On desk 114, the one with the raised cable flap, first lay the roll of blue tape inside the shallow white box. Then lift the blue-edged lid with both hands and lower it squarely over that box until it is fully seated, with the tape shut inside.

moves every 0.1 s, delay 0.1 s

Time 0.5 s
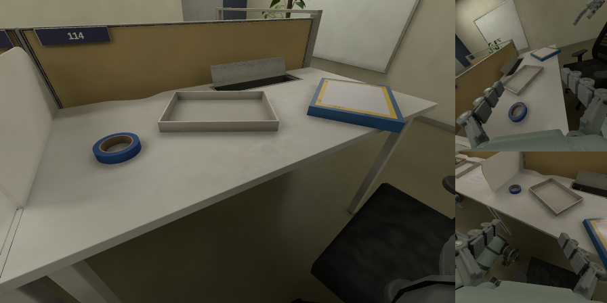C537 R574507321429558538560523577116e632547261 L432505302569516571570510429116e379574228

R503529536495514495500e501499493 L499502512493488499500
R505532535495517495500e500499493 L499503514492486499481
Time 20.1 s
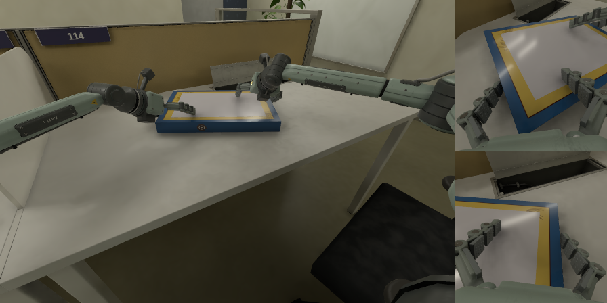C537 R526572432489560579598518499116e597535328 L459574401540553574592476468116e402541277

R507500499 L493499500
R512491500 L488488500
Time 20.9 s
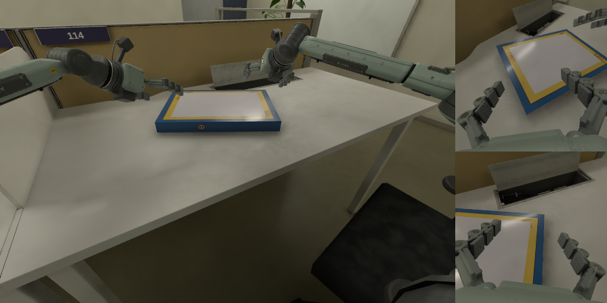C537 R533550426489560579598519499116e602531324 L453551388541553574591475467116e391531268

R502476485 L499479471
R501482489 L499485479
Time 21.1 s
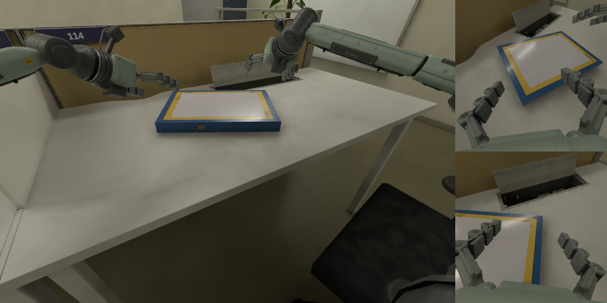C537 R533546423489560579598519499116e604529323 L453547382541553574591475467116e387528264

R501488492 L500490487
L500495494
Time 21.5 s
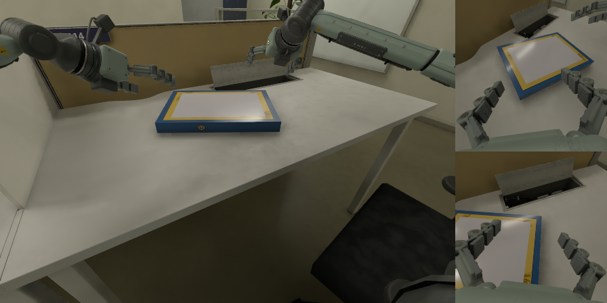C537 R533543422489560579598519499116e604528322 L453545379542553574591475467116e385527262

R500500500
hold
hold
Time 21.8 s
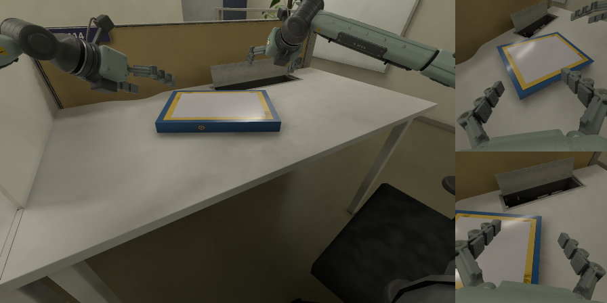C537 R533543422489560579598519499116e604528322 L453545379542553574591475466116e385527262

L500500500
L501499499
hold
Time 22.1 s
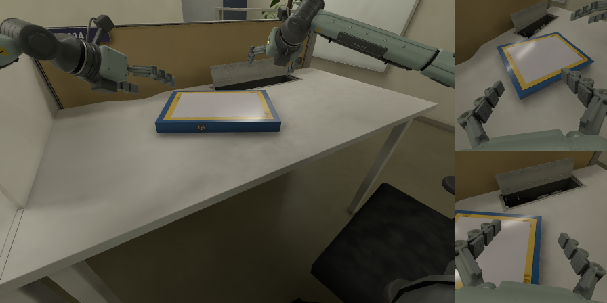C537 R533543422489560579598519499116e605528322 L453545379542553574591475466116e385527262

hold
hold
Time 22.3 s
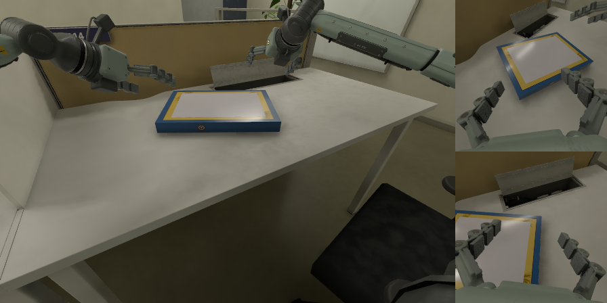C537 R533543422489560579598519499116e605528322 L453545379542553574591475466116e385527262

hold
hold
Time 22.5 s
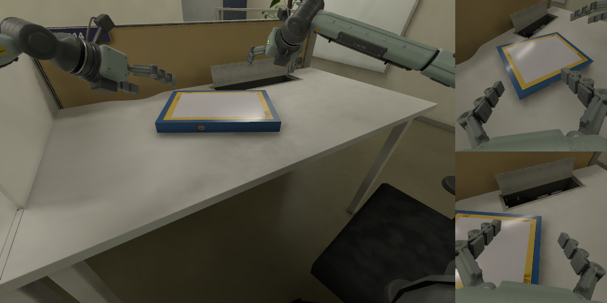C537 R533543422489560579598519499116e605528322 L453545379542553574591475466116e385527262

hold
hold
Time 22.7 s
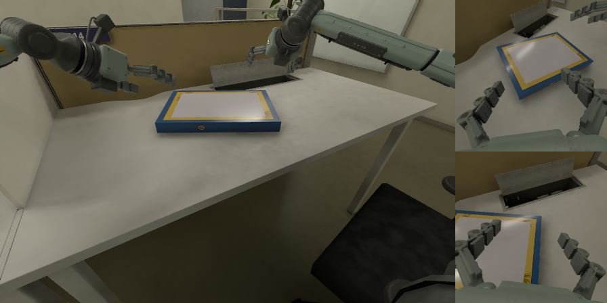C537 R533543422489560579598519499116e605528322 L453545379542553574591475466116e385527262

hold
hold
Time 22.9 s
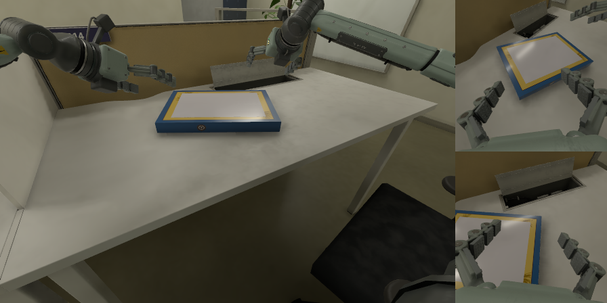C537 R533543422489560579598519499116e605528322 L453545379542553574591475466116e385527262

done
